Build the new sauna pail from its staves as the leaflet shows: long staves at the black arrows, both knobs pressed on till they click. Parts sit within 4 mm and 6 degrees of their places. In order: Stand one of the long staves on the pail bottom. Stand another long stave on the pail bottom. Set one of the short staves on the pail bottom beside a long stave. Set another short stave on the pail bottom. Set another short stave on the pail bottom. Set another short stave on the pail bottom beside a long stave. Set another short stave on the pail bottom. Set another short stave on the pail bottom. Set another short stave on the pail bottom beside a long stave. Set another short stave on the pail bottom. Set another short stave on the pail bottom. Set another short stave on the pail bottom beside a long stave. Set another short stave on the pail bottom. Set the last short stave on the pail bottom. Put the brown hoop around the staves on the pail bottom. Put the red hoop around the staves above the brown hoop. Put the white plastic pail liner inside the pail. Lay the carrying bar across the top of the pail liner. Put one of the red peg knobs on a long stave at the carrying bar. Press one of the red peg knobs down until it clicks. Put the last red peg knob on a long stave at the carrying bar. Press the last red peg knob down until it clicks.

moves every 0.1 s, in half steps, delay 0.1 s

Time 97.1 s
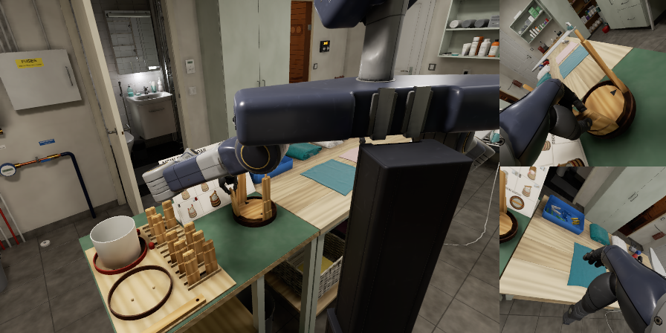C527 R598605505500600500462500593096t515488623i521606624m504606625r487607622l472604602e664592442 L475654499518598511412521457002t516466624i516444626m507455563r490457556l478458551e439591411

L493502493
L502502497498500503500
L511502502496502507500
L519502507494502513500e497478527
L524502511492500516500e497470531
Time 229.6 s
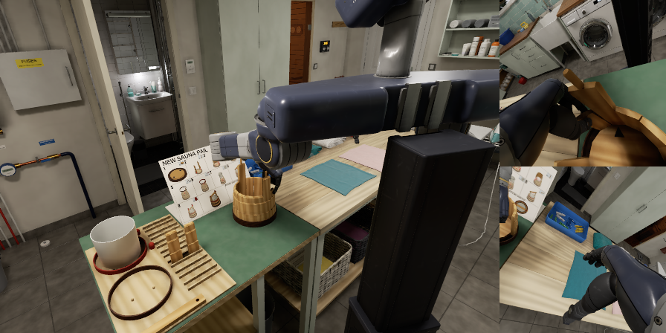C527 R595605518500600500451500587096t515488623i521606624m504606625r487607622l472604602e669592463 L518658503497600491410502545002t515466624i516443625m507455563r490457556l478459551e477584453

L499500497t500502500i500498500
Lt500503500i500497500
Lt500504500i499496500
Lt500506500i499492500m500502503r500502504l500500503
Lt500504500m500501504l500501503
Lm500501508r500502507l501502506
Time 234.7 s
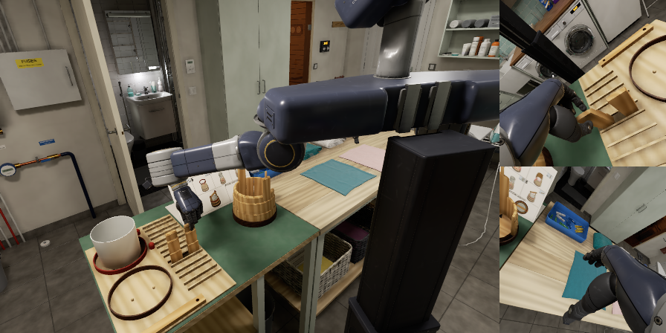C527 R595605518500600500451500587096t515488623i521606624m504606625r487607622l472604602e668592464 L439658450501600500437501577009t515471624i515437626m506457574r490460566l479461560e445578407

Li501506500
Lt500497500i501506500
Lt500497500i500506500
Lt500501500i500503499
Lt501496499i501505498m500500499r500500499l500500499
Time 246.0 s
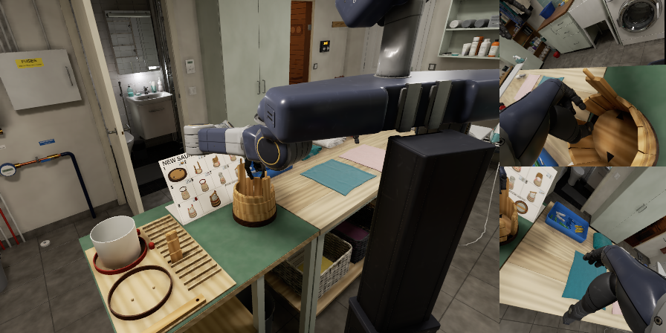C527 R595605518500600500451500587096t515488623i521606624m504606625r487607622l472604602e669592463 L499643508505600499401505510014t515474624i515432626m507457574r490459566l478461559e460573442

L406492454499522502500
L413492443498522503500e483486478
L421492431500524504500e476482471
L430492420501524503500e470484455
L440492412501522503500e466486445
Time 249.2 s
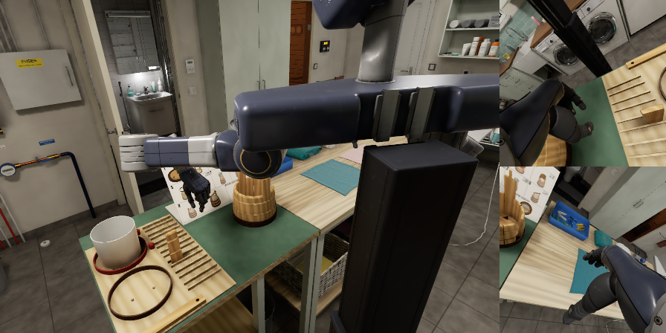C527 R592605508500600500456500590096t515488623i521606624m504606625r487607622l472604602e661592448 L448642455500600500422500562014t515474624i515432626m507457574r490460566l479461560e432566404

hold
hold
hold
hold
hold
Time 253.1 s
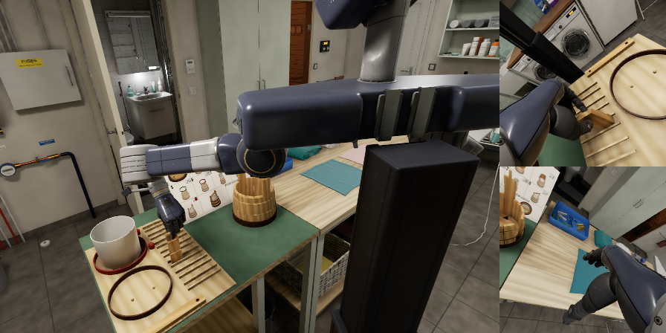C527 R591605508500600500456500590096t515488623i521606624m504606625r487607622l472604602e661592449 L425658438500600500436500577007t515470625i515440625m507457574r490460566l479461560e432572399

Lt500498499
Lt501494498i501507498m500500499r500500499l500500499
Lt501490497i502511496m500500497r500500497l500500497
Li501510496
Lt501489497i501510497m500500497r500500497
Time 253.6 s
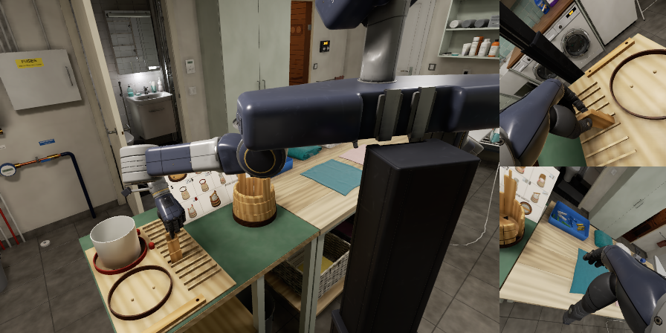C527 R591605508500600500456500590096t515488623i521606624m504606625r487607622l472604602e661592449 L425658438500600500436500577002t515467625i516443626m507457573r490460566l479461559e432572399

Lt501490497m500500497r500500497l501499498
Lm500500497r500500497l501499498
Lm500500497r500500497l501499498
Lm500500497r500500497l500500498
L501486498
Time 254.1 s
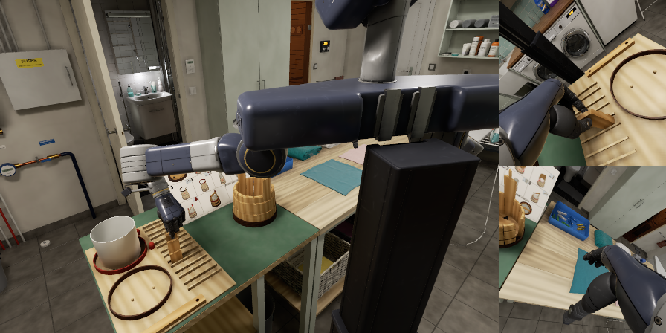C527 R591605508500600500456500590096t515488623i521606624m504606625r487607622l472604602e661592449 L425658438500600500436500577001t515466625i516444626m507456568r491460561l479460555e432572399

L500462500m500500497r500499497l500500498
L500436500
L501412498e494448487
L510400504502498501500m500499498r499499499l500499498e495440485
L522398514502494501500e499444490
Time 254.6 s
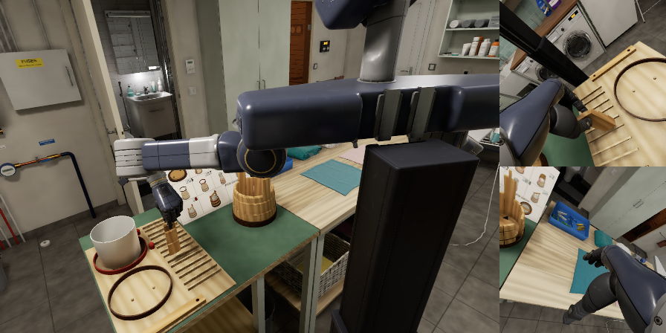C527 R591605508500600500456500590096t515488623i521606624m504606625r487607622l472604602e661592449 L425645439500600500437500577001t515466624i516444626m507456564r491459557l479460553e431564396

L541414528502486501500e501460503
L560440547502478501500i502510496r500498499e503476514
L575462562502472501500e503492528
L580476567503470502500e504500535
L581484566502470504500e505504534
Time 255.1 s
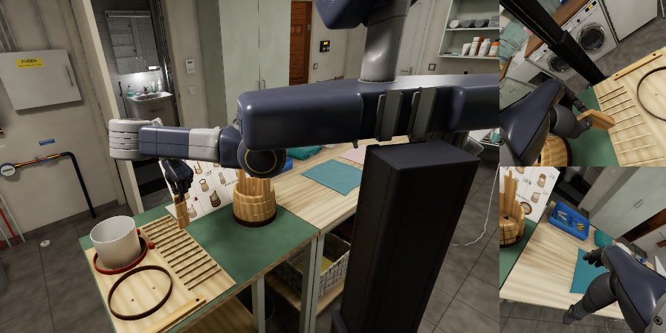C527 R591605507500600500456500590096t515488623i521606624m504606625r487607622l472604602e661592449 L435626447498600502427498568002t515466625i516444626m507455563r490458556l478459551e431555397

L584488565502470504500e507502542
L584488565503470502500e508500543
L581486566503468502500e511498547
L583486567503468502500e513496546
L583486567504470505500e516498550
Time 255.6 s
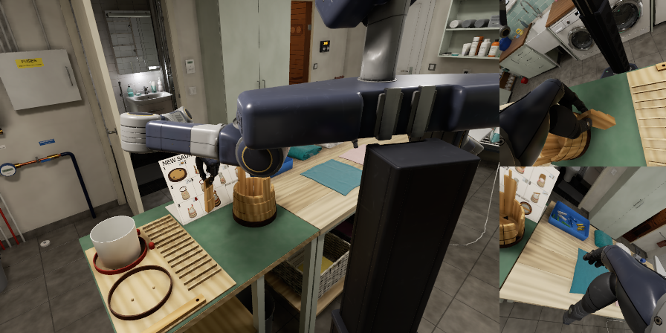C527 R591605508500600500456500590096t515488623i521606624m504606625r487607622l472604602e661592449 L458622466494600502411494544002t515466624i516444626m507455563r490457556l478459551e433554408

L582488569504470505500e519496552
L580488567502470504500e525490558
L580486567502470504500e527492558
L583486567502468504500e532492561
L583486567502468504500e537492561
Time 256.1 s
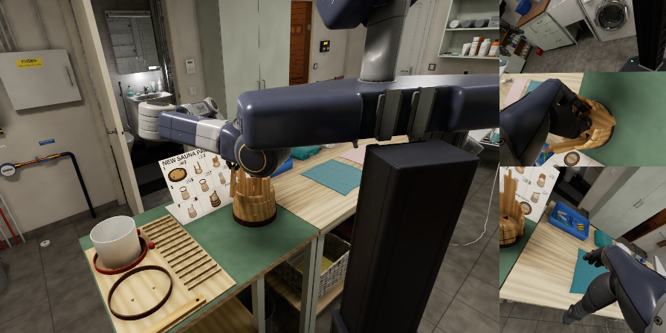C527 R591605508500600500456500590096t515488623i521606624m504606625r487607622l472604602e661592449 L481619486490599501402490517002t515466624i516444626m507455563r490457556l478459551e439552423

L580486567502470504500e543490563
L579486569502470504500e551486565
L580488567501470506500e557482562
L580488567501470506500e565484562
L580486567500470504500e570490558
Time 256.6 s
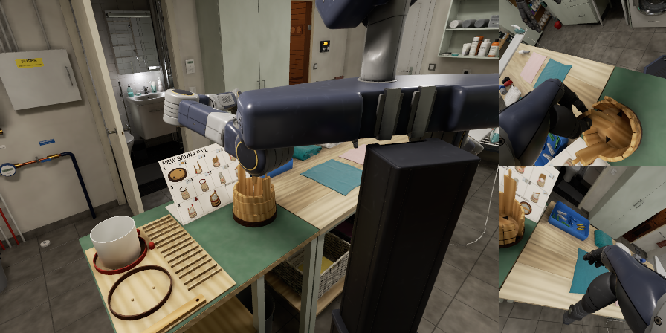C527 R591605508500600500456500590096t515488623i521606624m504606625r487607622l472604602e661592449 L506615507485599497402485484002t515466624i516444626m507455563r490457556l478459551e452548440

L575498564500470504500e573498556
L573514560501472503500e576508553
L557538548501478503500
L536564530501486503500
L515582514502492501500
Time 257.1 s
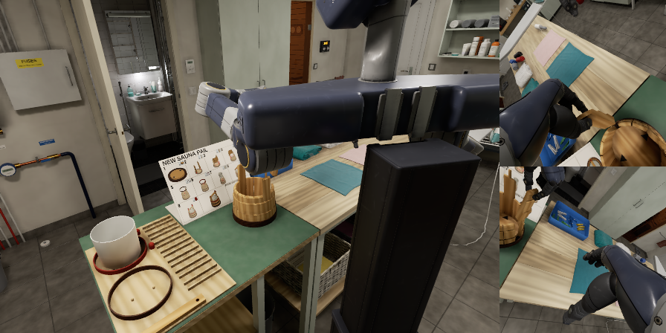C527 R591605508500600500456500590096t515488623i521606624m504606625r487607622l472604602e661592449 L527618524483598491410481460002t515466624i516444626m507455563r490457556l478459551e472549455

L501588503t502490497e516550512
L495586497e512548510
L498586496e516550508
L499580494502500501500e514554504
L500564496e513544501
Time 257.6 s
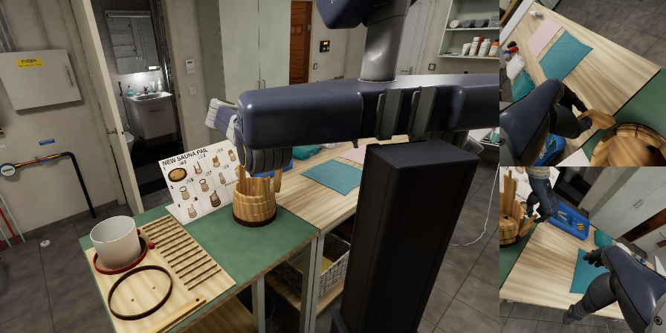C527 R591605508500600500456500590096t515488623i521606624m504606625r487607622l472604602e661592449 L529641526483598491412481457002t515466624i516444626m507455563r490457556l478459551e477562458

L499542497
L499518497
hold
L498496496
hold
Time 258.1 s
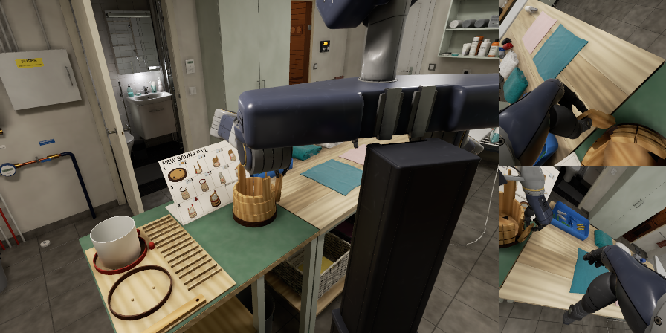C527 R591605508500600500456500590096t515488623i521606624m504606625r487607622l472604602e661592449 L529652526483598491412481457002t515466624i516444626m507455563r490457556l478459551e479569458

hold
hold
L496498495
hold
hold
hold
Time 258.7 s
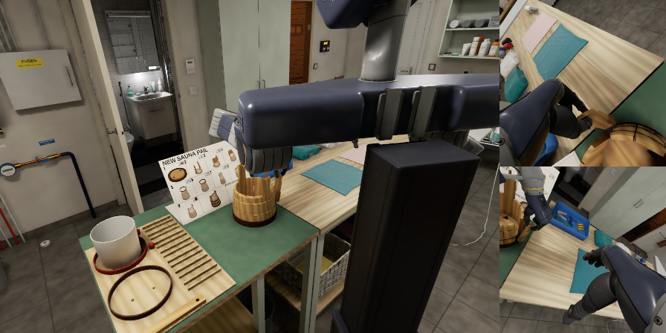C527 R591605508500600500456500590096t515488623i521606624m504606625r487607622l472604602e661592449 L528652526483598491412481456002t515466624i516444626m507455563r490457556l478459551e478568458

L486498491501500498500
L476498485502500497500
L469500482
L470502483
L481504488
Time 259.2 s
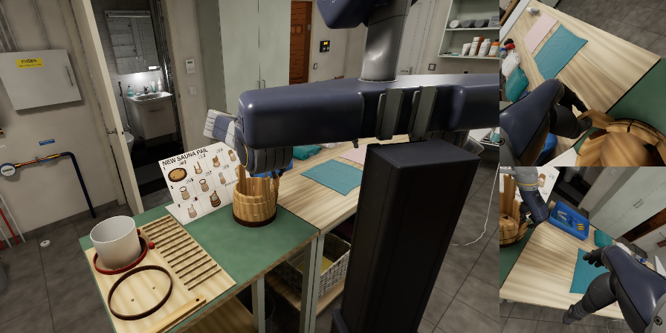C527 R591605508500600500456500590096t515488623i521606624m504606625r487607622l472604602e661592449 L524652524484598492412482456002t515466624i516444626m507455563r490457556l478459551e473568456

L494506494
L499506497
L501504498
L506502499
L509500501
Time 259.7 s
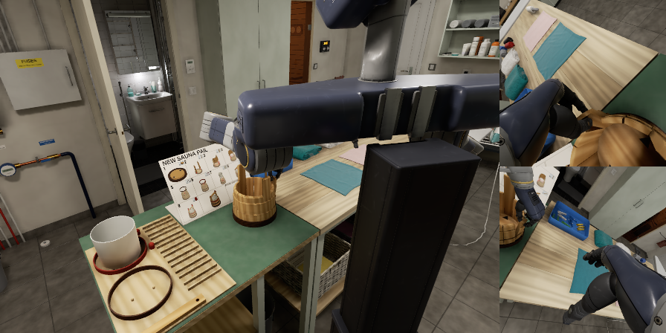C527 R591605508500600500456500590096t515488623i521606624m504606625r487607622l472604602e661592449 L522653523484598492412482456002t516466624i516444626m507455563r490457556l478459551e471570455

L509500501
L509502501
L501502498502500497500
L491502492505500492500
L480504487507500488500e470512483
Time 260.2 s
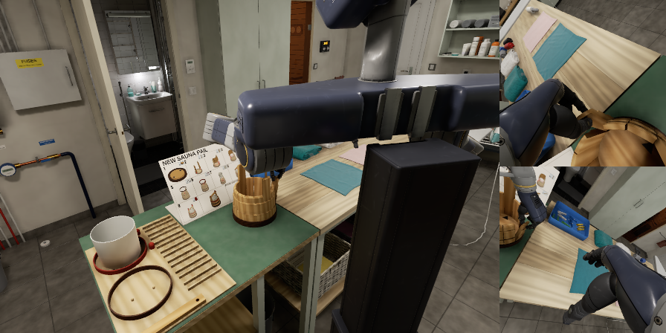C527 R591605508500600500456500590096t515488623i521606624m504606625r487607622l472604602e661592449 L524654524485599493412483456001t516466624i516444626m507455563r490457556l478459551e473571455

L474502486508500484500
L472504485509500482500
L475506484509500482500
L483502489505500489500
L496498495502500497500
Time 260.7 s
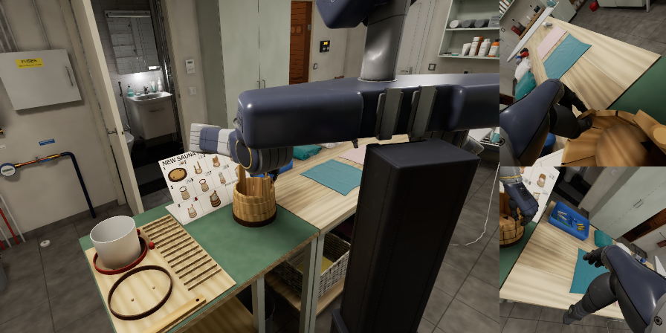C527 R591605508500600500456500590096t515488623i521606624m504606625r487607622l472604602e661592449 L519656521498600499410498456001t516466624i516444626m507455563r490457556l478459551e462576447

hold
hold
hold
hold
Rm500499500
